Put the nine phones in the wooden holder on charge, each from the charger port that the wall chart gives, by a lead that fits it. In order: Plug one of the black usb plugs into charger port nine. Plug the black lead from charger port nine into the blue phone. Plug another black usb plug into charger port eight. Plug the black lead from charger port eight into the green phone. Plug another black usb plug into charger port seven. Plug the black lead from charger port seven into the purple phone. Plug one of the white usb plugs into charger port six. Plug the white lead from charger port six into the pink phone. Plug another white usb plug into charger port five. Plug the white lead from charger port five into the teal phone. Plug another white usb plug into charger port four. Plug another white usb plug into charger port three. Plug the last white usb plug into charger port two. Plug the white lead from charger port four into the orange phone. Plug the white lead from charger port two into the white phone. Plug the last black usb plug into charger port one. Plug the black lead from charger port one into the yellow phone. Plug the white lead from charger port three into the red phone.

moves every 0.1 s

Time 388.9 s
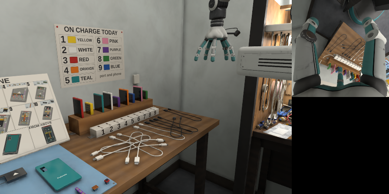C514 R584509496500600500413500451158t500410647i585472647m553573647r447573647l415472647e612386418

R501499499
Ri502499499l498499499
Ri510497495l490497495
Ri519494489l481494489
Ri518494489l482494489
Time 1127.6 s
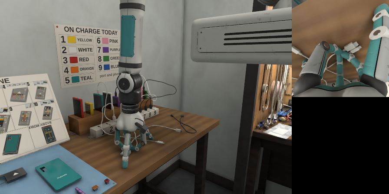C514 R483588411500600501410499543000t500493634i606466635m505506635r495504635l395466636e500425403

Ri494502504r512486485l506502504
R503499500i494502504m489485484l505502504
R503493500i494502504
R502483500i494502504l506501504
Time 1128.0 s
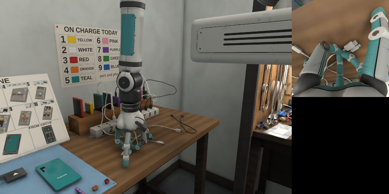C514 R484586411500600500410500543000t500493634i601467639m505506635r495504635l399468639e500424403

R501473500i493502504l502500502
R501467500i493502504
R501465500i493502504
R501472500i493502503
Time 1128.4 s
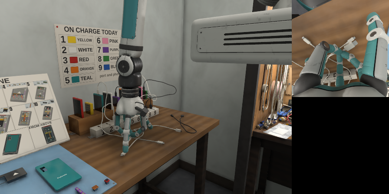C514 R484574411500600501410499543000t500493634i594469643m505506635r495504635l401468641e506412400

R502486500i495502503
hold
hold
hold
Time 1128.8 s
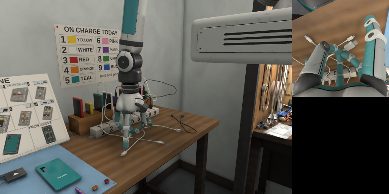C514 R484571411500600500410500543000t500493634i589471645m505506635r495504635l401468641e507409399

hold
Ri499500500r494511507
R501499500r494511508
Rl514505508
Ri498500500r493511507
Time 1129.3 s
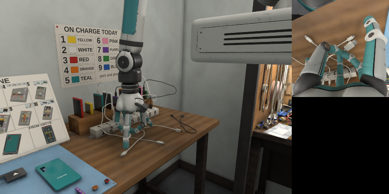C514 R484571411500600500410500543000t500495634i588471646m505507636r494507635l403468642e507409399

Ri498501500l514505508
Ri497501500m489484483l515505506
Ri497501500l515505506
Ri496501501r495509506l516505505
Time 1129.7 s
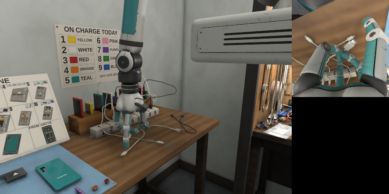C514 R484571411500600500410500543000t500496634i585472646m505508636r493508635l423475652e507409399

Ri495502501l516505504
Rl516505503
Rr497506505l516505502
Rr498504504l516505501
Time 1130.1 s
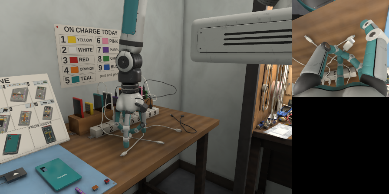C514 R484571411500600500410500543006t500496634i580474647m505508635r488516641l441481656e507409399

Rr498503504l516505500
Rr504495501l516505500
Rr504494501l516505499
Rl516505498
